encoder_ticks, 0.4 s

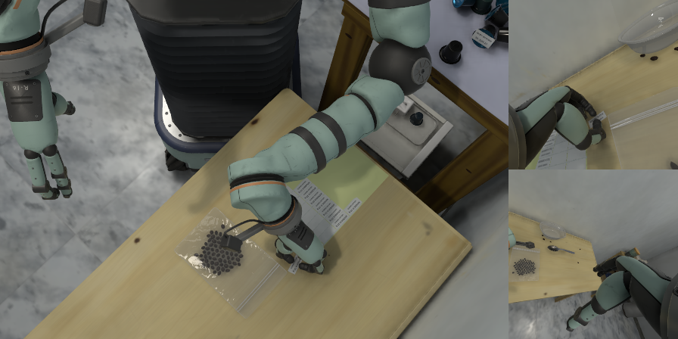R joints 104 74 -66 129 -140 103 -132, 492 -155 299, 0 0 -100, 100 0 0, 81, tips 13 -10 103, 18 89 104, 3 90 105. L joints 54 21 -44 84 48 -129 159, 587 129 -2, 19 -9 -98, -46 -89 -1, 3, tips 15 -27 90, 15 -48 92, 5 -36 60. Torso joints 151. Camera 700 53 859, -31 1 -95, 2 100 0
3232,2888,1295,3514,458,3220,548,81,13,-10,103,18,89,104,3,90,105,2661,2284,1545,3005,2596,585,3862,3,15,-27,90,15,-48,92,5,-36,60,151

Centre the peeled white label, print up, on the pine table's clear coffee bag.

3232,2888,1295,3514,458,3220,549,81,13,-10,103,18,89,104,3,90,105,2641,2262,1586,3010,2558,576,3830,1,15,-28,89,15,-46,91,5,-36,60,152
